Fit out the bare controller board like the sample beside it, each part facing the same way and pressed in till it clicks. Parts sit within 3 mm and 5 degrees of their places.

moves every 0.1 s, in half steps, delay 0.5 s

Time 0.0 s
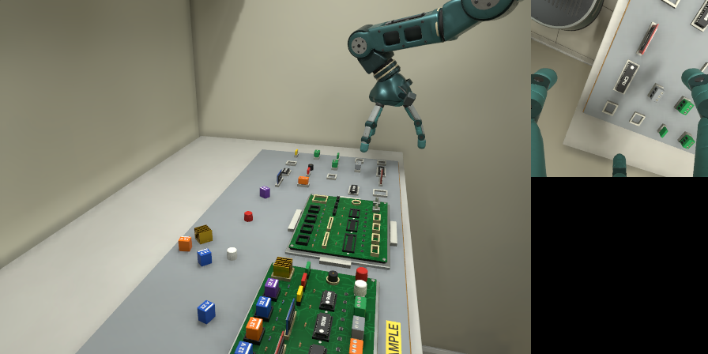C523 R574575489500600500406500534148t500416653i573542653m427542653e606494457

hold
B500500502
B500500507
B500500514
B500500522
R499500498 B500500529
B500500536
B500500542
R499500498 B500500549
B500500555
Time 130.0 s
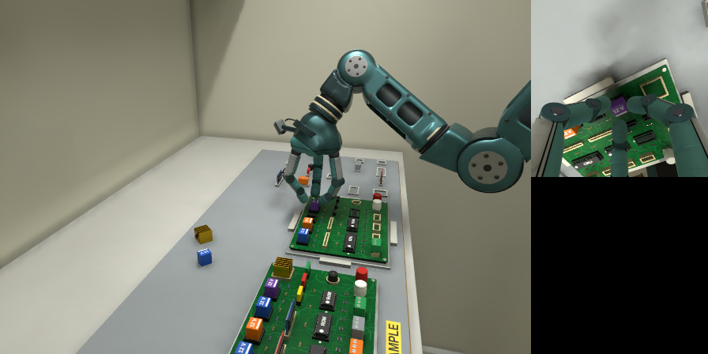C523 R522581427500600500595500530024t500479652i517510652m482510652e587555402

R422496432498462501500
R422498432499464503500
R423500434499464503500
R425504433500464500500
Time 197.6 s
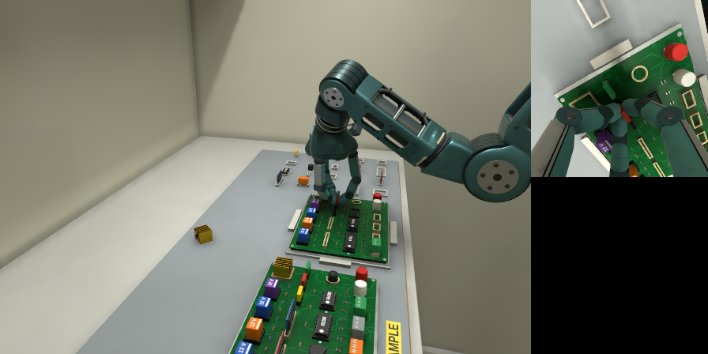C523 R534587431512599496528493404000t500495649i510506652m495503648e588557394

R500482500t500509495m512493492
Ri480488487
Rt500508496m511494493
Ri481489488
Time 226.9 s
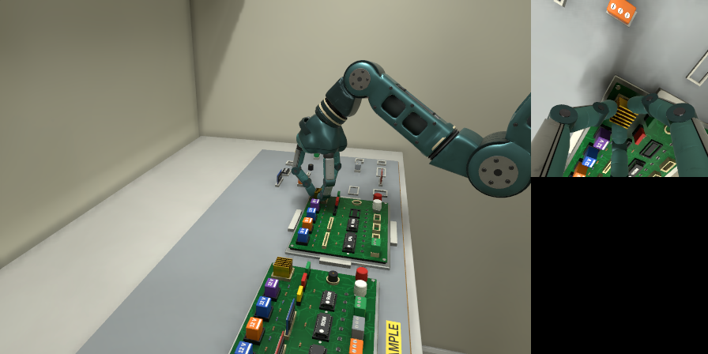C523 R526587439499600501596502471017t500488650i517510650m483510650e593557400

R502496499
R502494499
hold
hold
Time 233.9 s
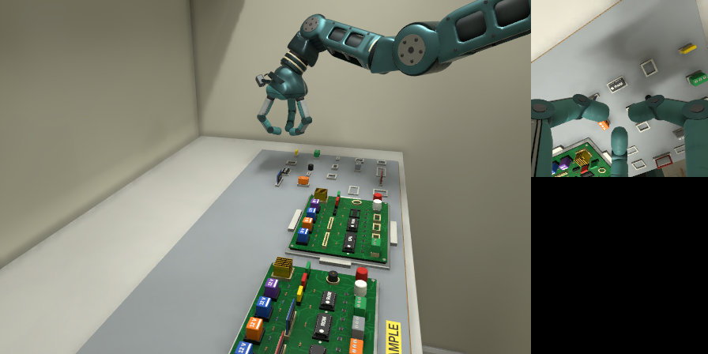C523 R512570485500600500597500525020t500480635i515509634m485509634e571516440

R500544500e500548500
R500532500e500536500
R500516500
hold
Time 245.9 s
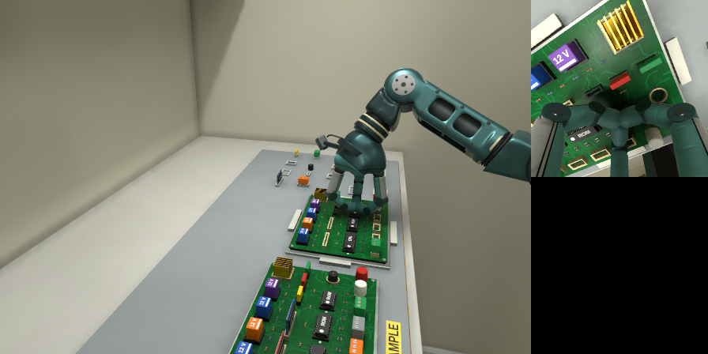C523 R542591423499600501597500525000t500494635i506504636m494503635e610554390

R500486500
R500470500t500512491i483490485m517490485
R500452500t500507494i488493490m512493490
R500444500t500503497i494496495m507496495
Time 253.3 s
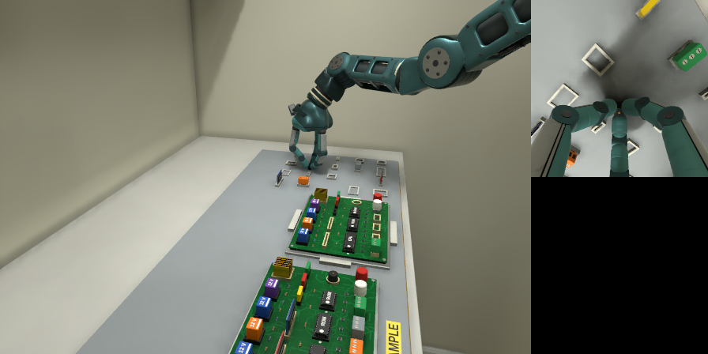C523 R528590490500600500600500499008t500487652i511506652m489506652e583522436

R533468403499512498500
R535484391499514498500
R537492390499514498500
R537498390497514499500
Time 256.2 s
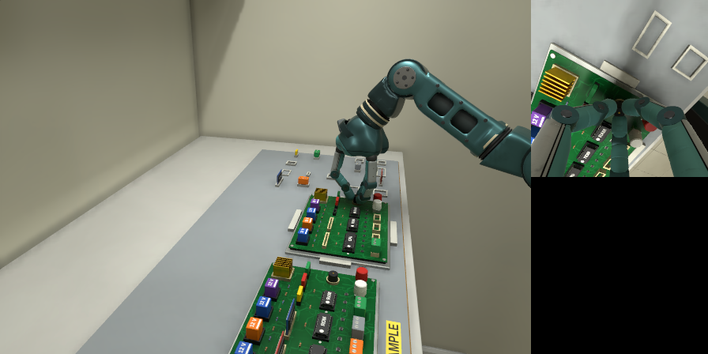C523 R546587435500600500597500474009t500487652i511506652m489506652e610553391

R503516498i480488486m520487485
R503520498i480488486m520487486
R503524498
R505528497
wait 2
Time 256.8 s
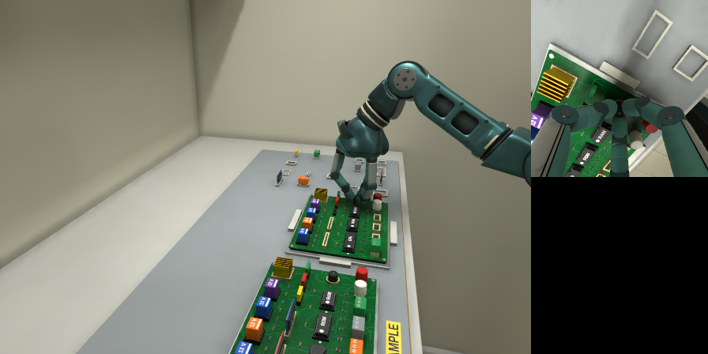C523 R546587434500600500597501474008t500488651i511506652m489506652e610553390

R503516498
R502508499
R500500500
R500494500
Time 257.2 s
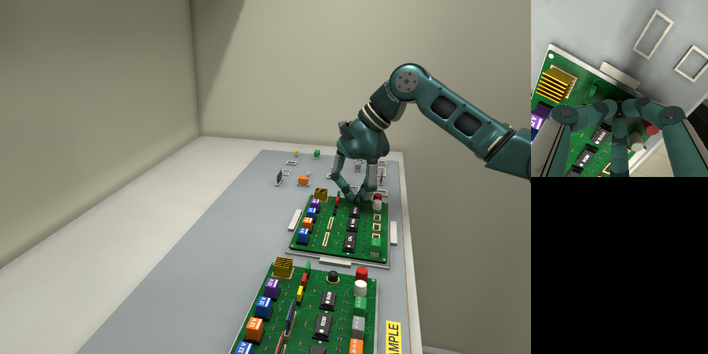C523 R546588434499600501597502474008t500488651i510506651m490506651e611553390

R500494500
hold
hold
Rt500508496i489494494m511494494
Rt500501500i499500500m501500500
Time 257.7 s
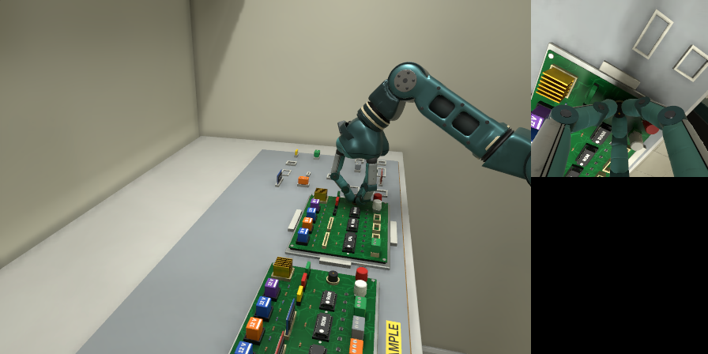C523 R546588434500600500597500474008t500488651i510506652m489506652e610554390

Rt500499500i501500500m499500500
R500496500t500499500i501501500m499501500
Rt500498499i501501499m499501499
Rt500498499i502501499m499501499
hold
Rt500499500m498501500
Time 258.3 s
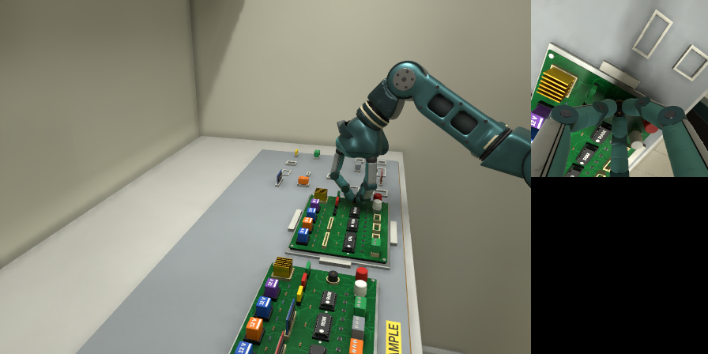C523 R546587434500600500597500474011t500487652i512507653m488507653e610553390

R500490500t500499501i502501501
R500472500t500499501
R488460512t500499501
R471458534t500499500
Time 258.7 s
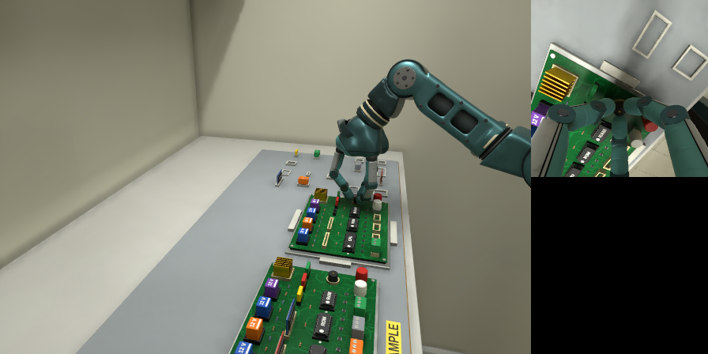C523 R546587435500600500597500474015t500484651i514508652m486508652e610553390

R453466554t500499500
R440478568m499500500
R436490576500502500500
R435496578
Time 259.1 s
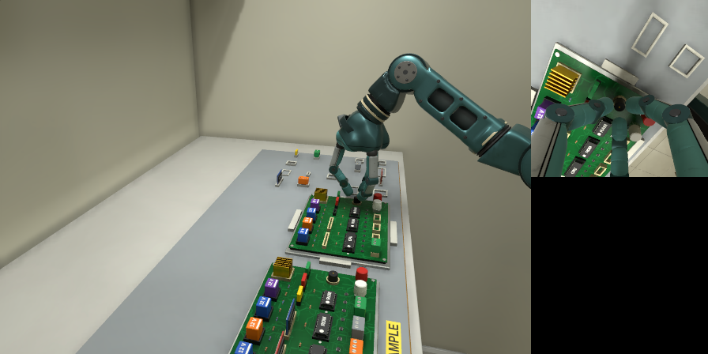C523 R545582435500600500597500474018t500483652i515509652m485509652e608553392

R436500573
R442504567
R455510553501502502500
R467512538
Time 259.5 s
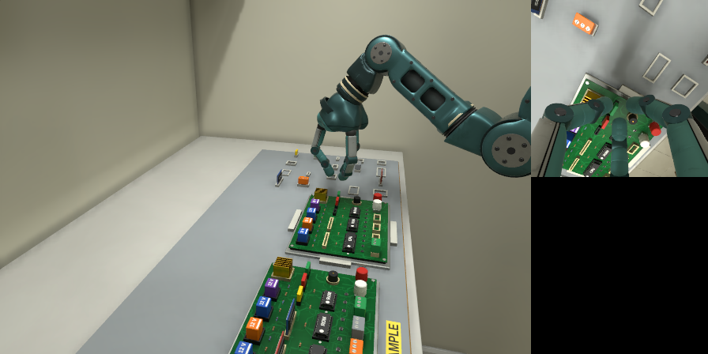C523 R534577448501600500597499474019t500482652i515509653m485509652e595547404

R482512520
hold
R500502500
hold
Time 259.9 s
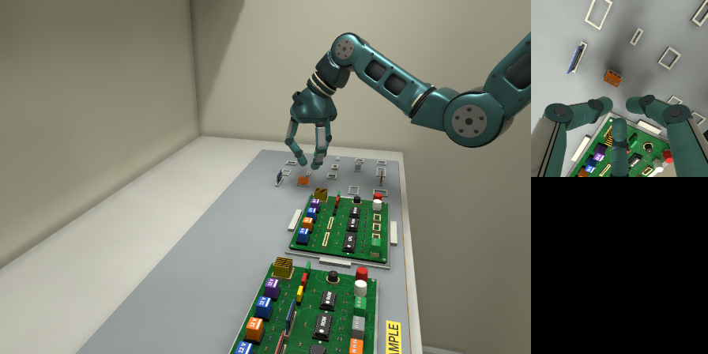C523 R523578461501600500596499473019t500482652i515509653m484509652e587541412

R500500500
R500508500t500495500i505503500m495503500
R498524501500498500500
R499536498
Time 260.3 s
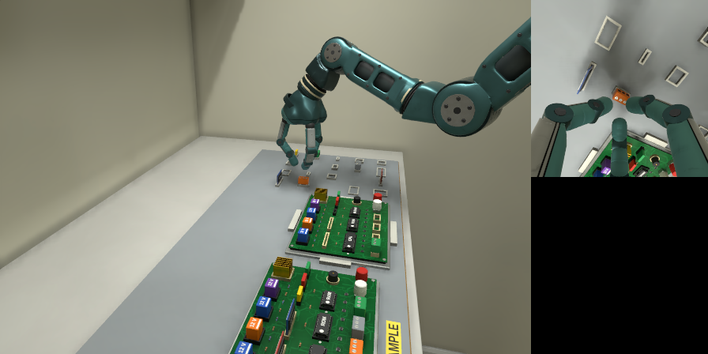C523 R520579464500600500596500473019t500482652i515509653m484509652e584538416

R500540500t500498500
R500534500
R500524500
R500514500
hold
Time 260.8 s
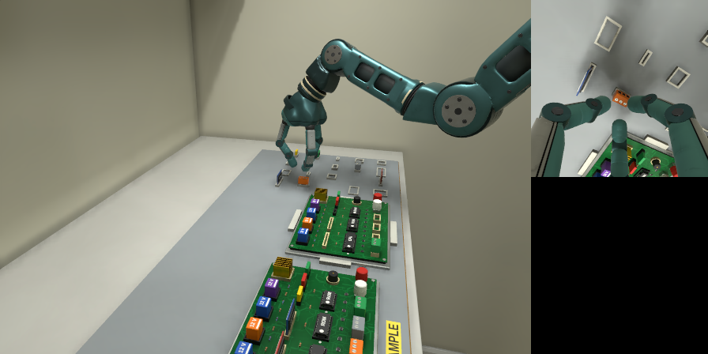C523 R520583465500600500596500473028t500478652i519511653m481511652e584538416

hold
hold
Rt500505500i495497500m504498500
hold
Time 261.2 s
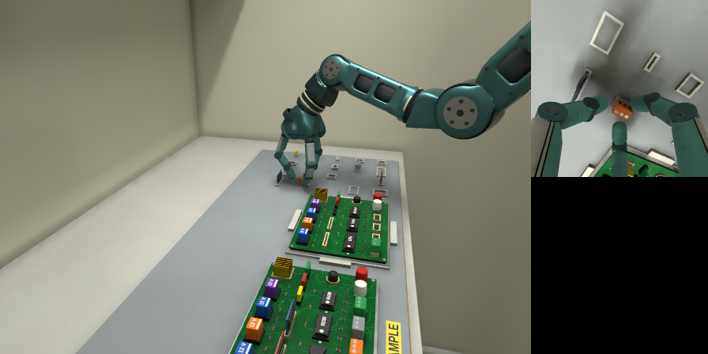C523 R520589465500600500596500473031t500477652i520512653m479512652e585539415

hold
Rt500505500i495497500m504498500
Rt500505500i495497500m504498500
Ri495497500m504498500
Rt500505500i497498499m502499500
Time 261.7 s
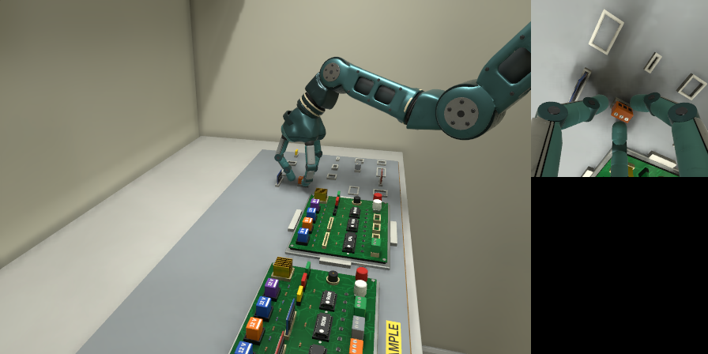C523 R520589465500600500596500473027t500479652i518511653m481511652e585539415

Rt500503499i495497497m504498498
Rt500508496i488493493m512493494
Rt500513492i481489487m519489488
Rt500515491i479488486m521488487
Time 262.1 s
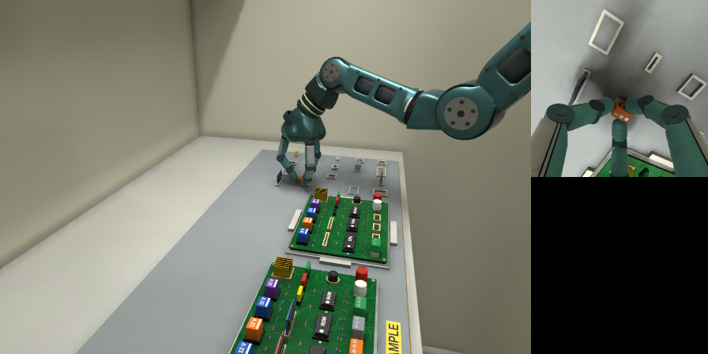C523 R520589465500600500596500473017t500484652i514508653m484509652e585539415

hold
Rt500513493i480489487
hold
hold
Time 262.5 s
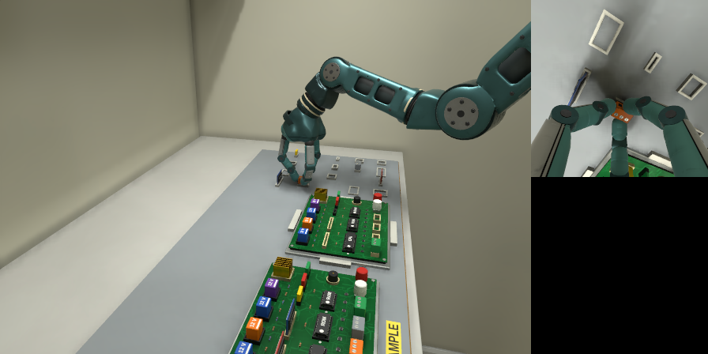C523 R520589465500600500596500473012t500487652i512507652m486508652e585539415

R500496500
R500486500e500484500
R500470500e500468500
R500456500e500456500
R500446500e498454501
R500442500e498454501
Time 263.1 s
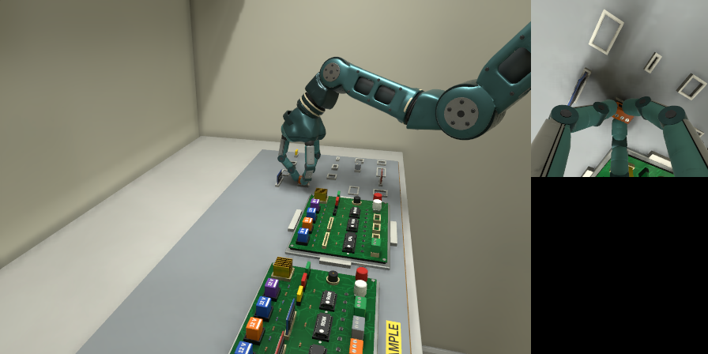C523 R520589465500600500596500473011t500488651i511507652m486508652e585539415

R500450500e498456501
R500458500e500458500
R500460500e500458500
R500460500t500510494i479490487m521489487e500458500
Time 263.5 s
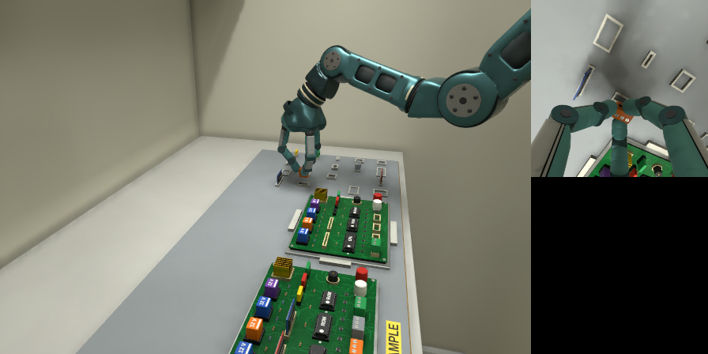C523 R520581465500600500596500473010t500489651i511506652m486508652e585531415

R500458500i479490487m521489487e500458500
R502460499i479490487m521490487e500458500
R500460500i479490487m521490487e500456500
R499470498i479490487m521490487e501456497
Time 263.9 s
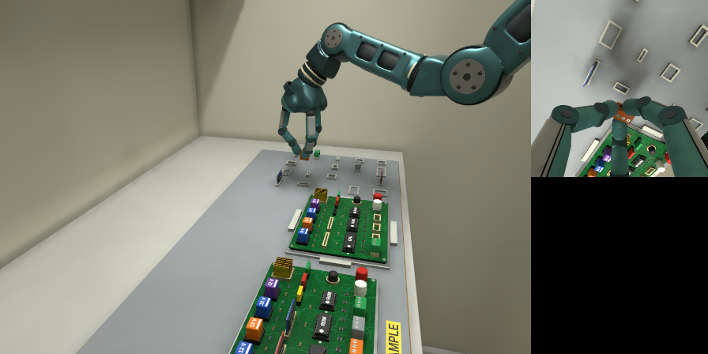C523 R520571465500600500596500473010t500489651i511506652m486508652e585522415

R499482498i479490487m521490487e502472499
Rt500510495i479490487m521490487
Ri479491487m521490487
Ri479491487m521490487
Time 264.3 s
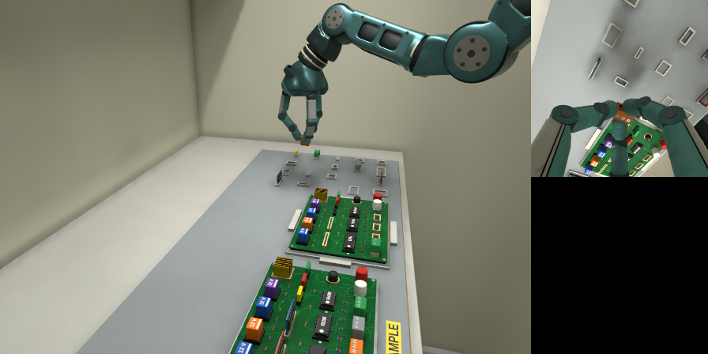C523 R520563465500600500596500473010t500489650i511506652m486508652e585513415

Ri479491487m521490487
Ri479491487m521490487
R504500495500490500500i479491487m521490487
R507500489500478500500i479491487m522490487
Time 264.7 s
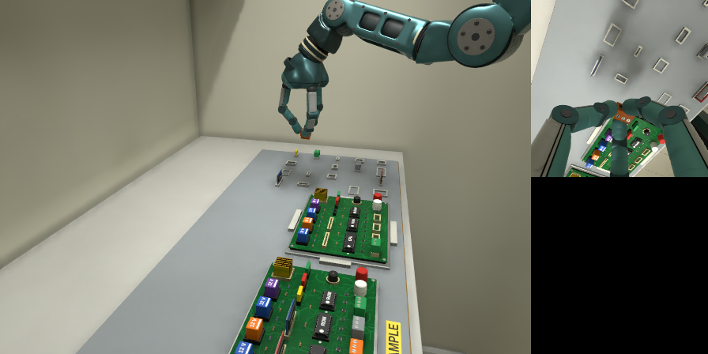C523 R520561464500600500596500473010t500489651i511506652m486508652e585510415

R513500478500462500500i479491487m522490487
R515500470500448500500i479491487m522491487
R513500464501434502500i478491487m522491487
R510500462501428502500i478492487m522491487
R505500462503426501500i478492487m522491487
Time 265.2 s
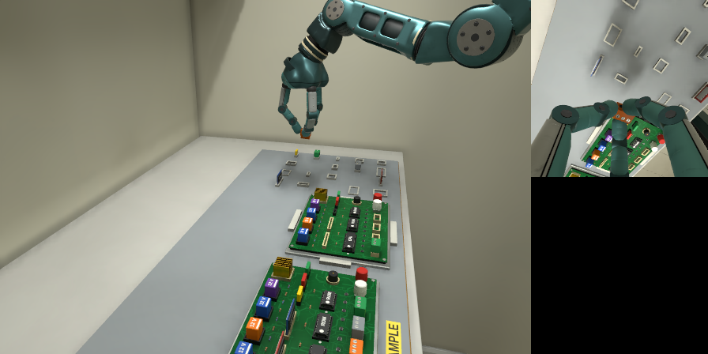C523 R520561464500600500597500478010t500489651i511506652m486508652e585510415

R499502463503424501500i478492487m522491486
R494502466503424501500i478492487m522491486
R489502469503424501500i478492487m522491486
R485502474503424501500i478492487m522491487
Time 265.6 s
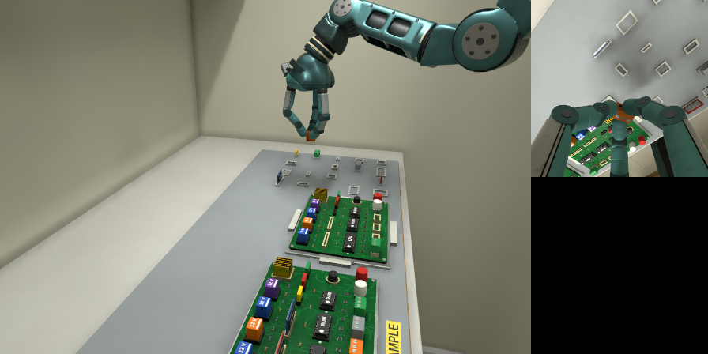C523 R523561458499600501599501517010t500489651i511506652m486508652e587512414

R479502477504424502500i478492487m522492487
R477502481505426501500t500508496i478493487m522492487
R474504483505424501500t500505498i478493487m522492487
R472504489507424500500t500502499i478493487m522492487
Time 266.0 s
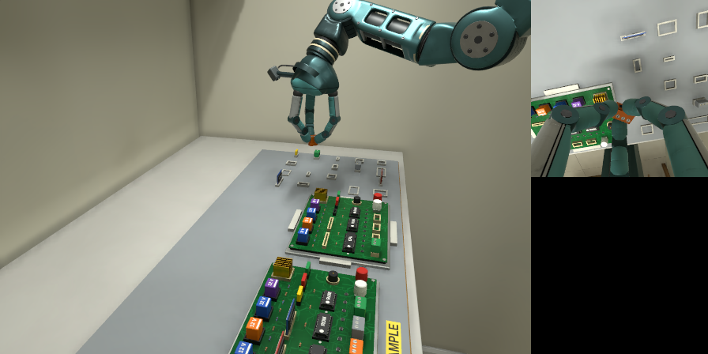C523 R523561450498600503577500564010t500489651i511506652m487508651e584509415

R473504490507426500500i478493487m522493487
R474504492507426500500i477493487m523493487
R476504491507424500500i477493487m523493487
R480504491507424500500i477494487m523493487
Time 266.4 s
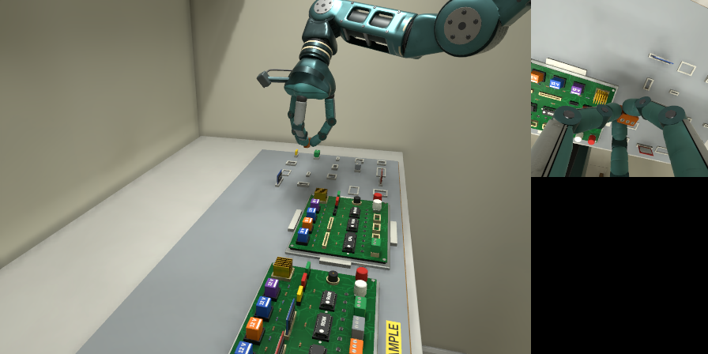C523 R518562446495600504533498594006t500494648i511506652m487508651e576503418

R487504489510424501500i477494487m523493487
R489504490510426501500t500503499i477494487m523493487
R494504490511426498500t500502499i477494486m523493486
R495504491510426497500i477494486m523493486
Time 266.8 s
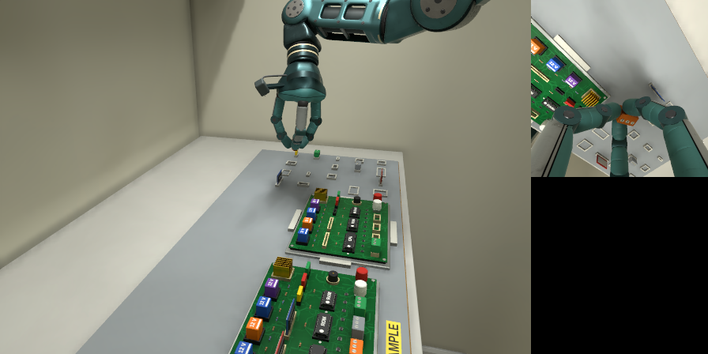C523 R513563444492600506480493598007t500493649i511506652m487508651e566492420

R498506489510424497500i476494486m524493486
R498506489507424496500i476494486m524494486
R500508488509424495500t500502499i476494486m524494486
R502506487508424493500t500501499i476494486m524494486
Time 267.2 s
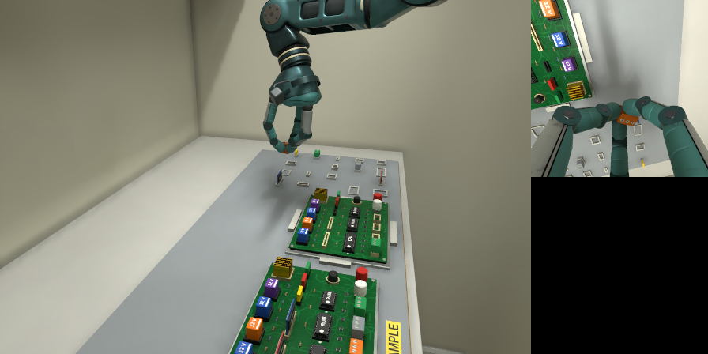C523 R510564442488599507434487574007t500493649i511506652m487508651e559486418

R509510483507426491500i476494486m524494486
R515510479505426492500t500501500i476494486m524494486
R521512473505426492500i476495486m524494486
R534512463505424492500t500501500i476495486m524494486
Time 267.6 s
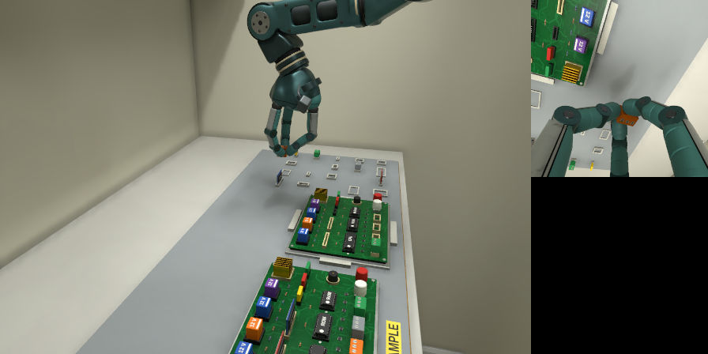C523 R510565440487599506405486528007t500493649i511506652m487508651e557487413

R545512450504424491500i476495486m524494486
R563514437502428492500i475495486m524494486
R573512426502434492500i475495486m524494486
R578514421500440493500i475495486m524494486
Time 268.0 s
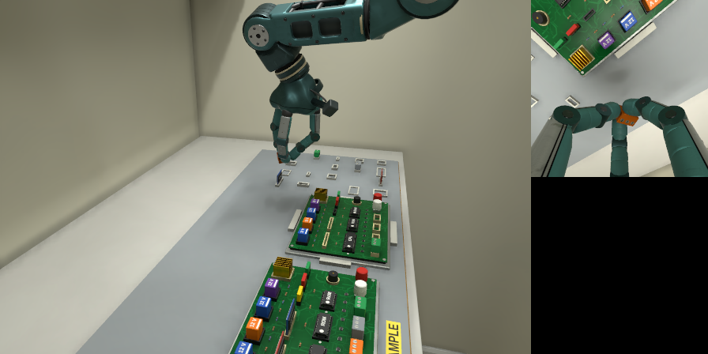C523 R512567437489599504403491476008t500492649i511506652m487508651e562498405

R577514419500446493500t500500501i475495486m524494486
R577518422499452494500i475495485m524494485
R575522423499458494500i475495486m524494486
R566534431499466494500t500501499i475495486m524494486
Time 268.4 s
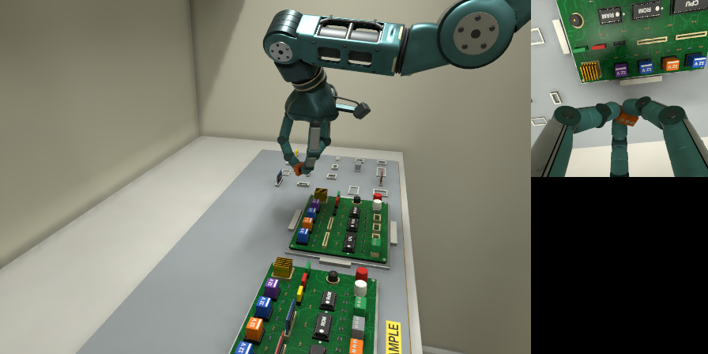C523 R522569426494600502428497431007t500492650i511506652m487508651e579514393

R551546442498472497500i475495486m524494486
R532548464499484498500i475495486m524494486
R512542486i475495486m524494486
R501528497i475495486m524494486
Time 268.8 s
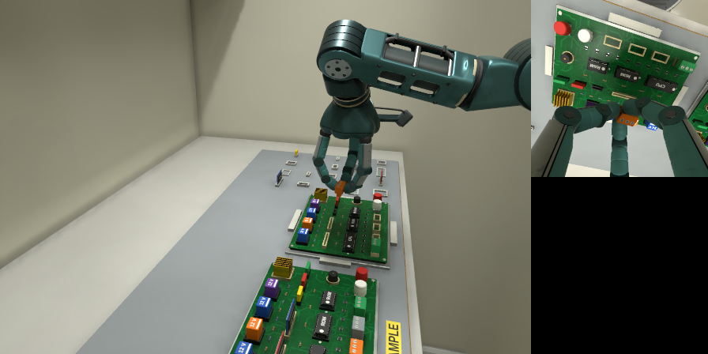C523 R536572412497600501455500411008t500492650i511506652m487508651e594521385

Ri475495486m524494486
R498502501i475495486m524494486
Ri475495485m524494486
Ri475495485m524494486
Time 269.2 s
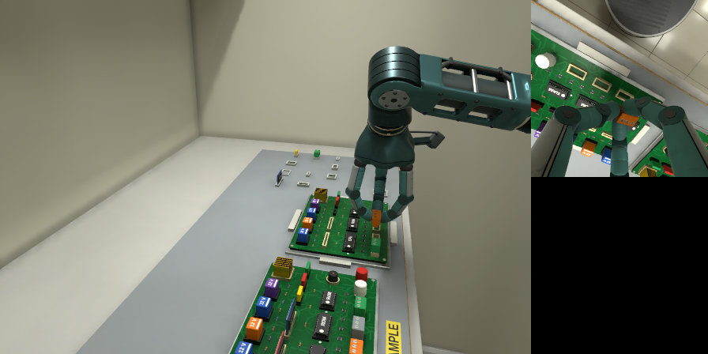C523 R547581399500600501474501404008t500492650i511506652m487508651e608525381

R501498497500492500500i475495485m524494486
R501498495500482500500t500501500i475495486m524494486
R503500493500482500500t500501500i475495486m524494486
Rt500500499i475495486m524494486
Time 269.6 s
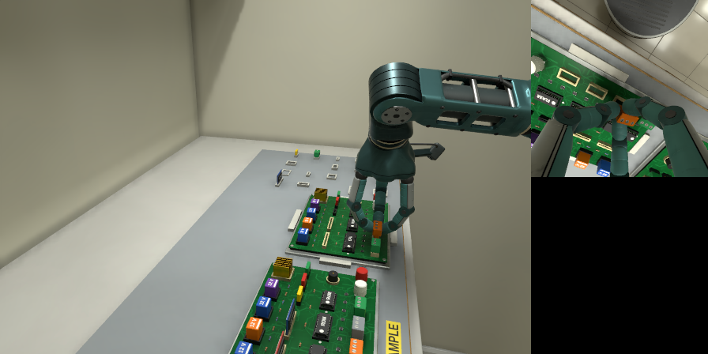C523 R547584399500600500473500404008t500492650i511506652m487508651e608525381

Ri475495486m524494486
Ri475495486m524494486
Rt500501500i475495485m524494486
Ri475495485m524494486
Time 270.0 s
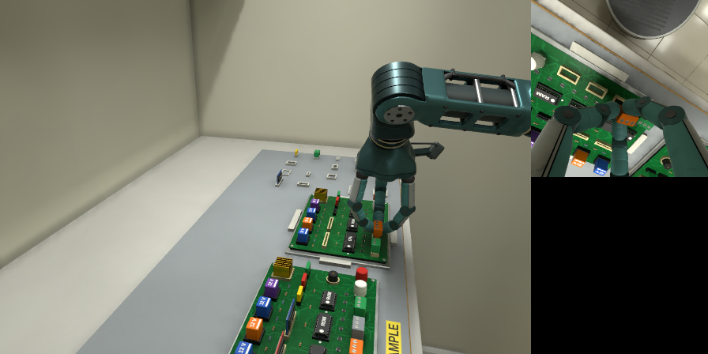C523 R547584399500600500479500402008t500492650i511506652m487508651e609525381

R501502502i475495485m524494486
R501506502i475495485m524494486
R500508500i475495485m524494486
R499508498i475495485m524494486
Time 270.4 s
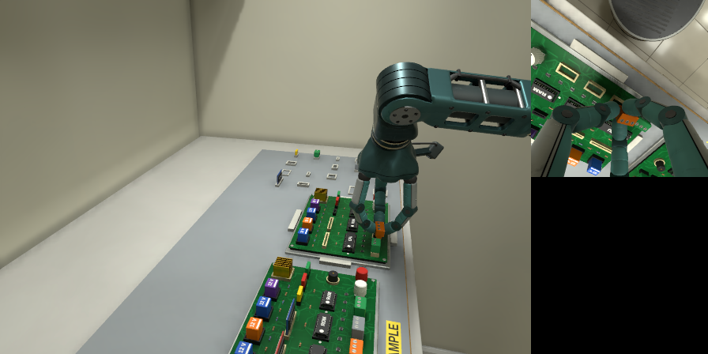C523 R547584398500600500483500401008t500491650i511506652m487508651e610525381

R497508499i475495485m524494486
Ri475495485m524494486
R500504500i475495486m524494486
Ri475495486m524494486
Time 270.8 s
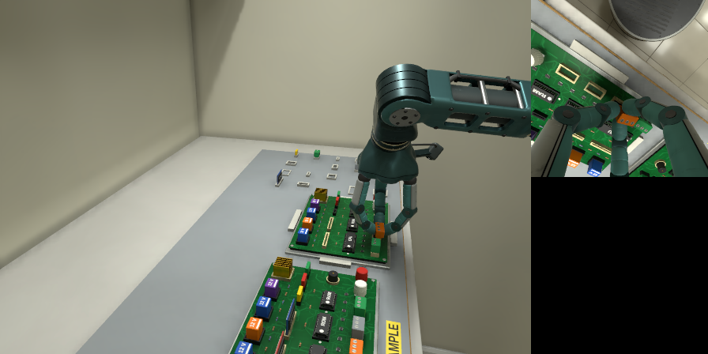C523 R548585399500600500483500402008t500491650i511506652m487508651e610525381

Ri475495486m524494486
Ri475495486m524494486
R500500500i475495486m524494486
R500496500i475495486m524494486
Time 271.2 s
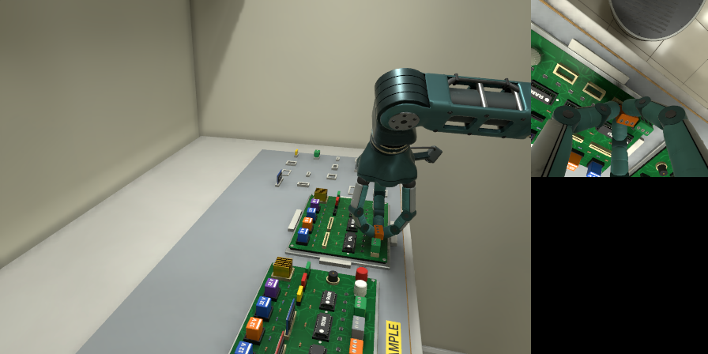C523 R547586399500600500483500401008t500491650i511506651m487508651e610525381

R499496498500498500500i475495486m524494486
R498496497i475495486m524494486
R498498497500498500500i475495486m524494486
R498500501i475495486m524494486
